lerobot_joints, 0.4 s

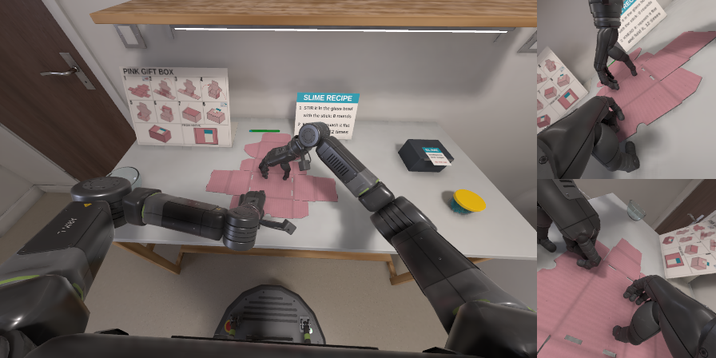R joints 57 15 -48 75 70 -76 -41, 530 -2 818, 1 0 -100, 13 99 0, 55, tips 15 13 125, 21 81 125, 4 83 125, -13 83 122, -28 84 109. L joints 68 30 -98 128 15 -94 96, 385 48 800, 14 0 -99, -99 5 -14, 26, tips 16 -18 107, 17 -76 108, 6 -44 74, -10 -40 66, -21 -39 60. Torso joints 253. Base. Head 2 47. Camera 107 5 1335, 62 3 -78, 4 -100 0
{"right_j1.pos": 57.5, "right_j2.pos": 14.8, "right_j3.pos": -48.4, "right_j4.pos": 75.3, "right_j5.pos": 70.2, "right_j6.pos": -76.2, "right_j7.pos": -41.4, "right_grip.pos": 57, "right_thumb_x.pos": 14.6, "right_thumb_y.pos": 12.5, "right_thumb_z.pos": 124.8, "right_index_x.pos": 21.0, "right_index_y.pos": 81.4, "right_index_z.pos": 125.5, "right_middle_x.pos": 4.2, "right_middle_y.pos": 83.2, "right_middle_z.pos": 125.2, "right_ring_x.pos": -12.5, "right_ring_y.pos": 82.8, "right_ring_z.pos": 121.7, "right_little_x.pos": -27.7, "right_little_y.pos": 84.1, "right_little_z.pos": 109.0, "left_j1.pos": 68.0, "left_j2.pos": 29.7, "left_j3.pos": -97.7, "left_j4.pos": 128.3, "left_j5.pos": 14.6, "left_j6.pos": -94.5, "left_j7.pos": 96.1, "left_grip.pos": 27, "left_thumb_x.pos": 16.5, "left_thumb_y.pos": -18.2, "left_thumb_z.pos": 106.6, "left_index_x.pos": 16.6, "left_index_y.pos": -75.5, "left_index_z.pos": 107.8, "left_middle_x.pos": 6.3, "left_middle_y.pos": -43.6, "left_middle_z.pos": 74.4, "left_ring_x.pos": -10.0, "left_ring_y.pos": -40.4, "left_ring_z.pos": 66.2, "left_little_x.pos": -21.3, "left_little_y.pos": -39.3, "left_little_z.pos": 59.9, "t1.pos": 252.8, "forward.pos": 0.0, "left.pos": 0.0, "turn_left.pos": 0.0, "pan.pos": 2.5, "tilt.pos": 47.4}

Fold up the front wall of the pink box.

{"right_j1.pos": 57.2, "right_j2.pos": 14.1, "right_j3.pos": -49.9, "right_j4.pos": 73.5, "right_j5.pos": 68.4, "right_j6.pos": -76.2, "right_j7.pos": -40.7, "right_grip.pos": 62, "right_thumb_x.pos": 15.6, "right_thumb_y.pos": 6.5, "right_thumb_z.pos": 125.2, "right_index_x.pos": 21.3, "right_index_y.pos": 80.7, "right_index_z.pos": 125.9, "right_middle_x.pos": 4.2, "right_middle_y.pos": 82.9, "right_middle_z.pos": 125.3, "right_ring_x.pos": -12.5, "right_ring_y.pos": 83.0, "right_ring_z.pos": 121.6, "right_little_x.pos": -27.6, "right_little_y.pos": 84.2, "right_little_z.pos": 109.0, "left_j1.pos": 69.0, "left_j2.pos": 30.1, "left_j3.pos": -96.9, "left_j4.pos": 126.6, "left_j5.pos": 19.2, "left_j6.pos": -91.8, "left_j7.pos": 95.4, "left_grip.pos": 27, "left_thumb_x.pos": 16.5, "left_thumb_y.pos": -18.2, "left_thumb_z.pos": 106.7, "left_index_x.pos": 16.7, "left_index_y.pos": -75.6, "left_index_z.pos": 107.8, "left_middle_x.pos": 6.3, "left_middle_y.pos": -43.6, "left_middle_z.pos": 74.5, "left_ring_x.pos": -10.0, "left_ring_y.pos": -40.4, "left_ring_z.pos": 66.2, "left_little_x.pos": -21.0, "left_little_y.pos": -39.3, "left_little_z.pos": 60.0, "t1.pos": 252.0, "forward.pos": 0.0, "left.pos": -0.2, "turn_left.pos": 0.0, "pan.pos": 2.5, "tilt.pos": 47.4}
